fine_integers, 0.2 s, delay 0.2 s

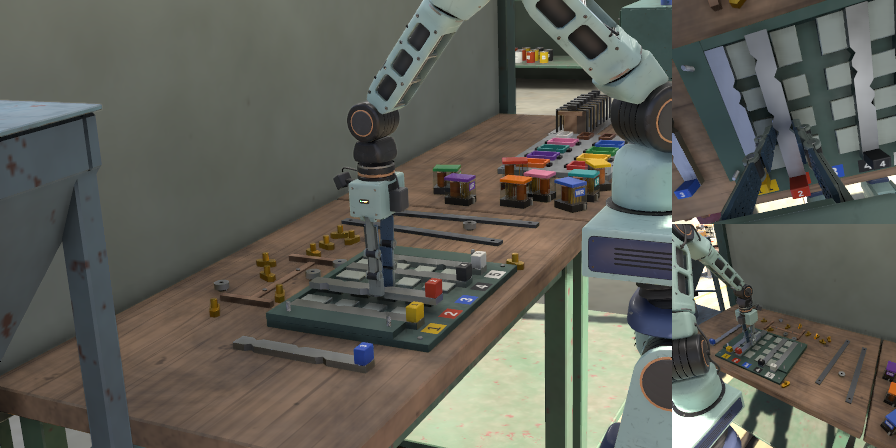R 450 161 941, 0 0 -100, 0 -100 0, 29. Base. Camera -335 1634 1539, 49 -83 -28, -87 -49 -6
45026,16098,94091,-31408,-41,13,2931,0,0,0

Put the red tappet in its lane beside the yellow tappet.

44991,15890,93951,-31427,-29,38,39,-2,-1,0
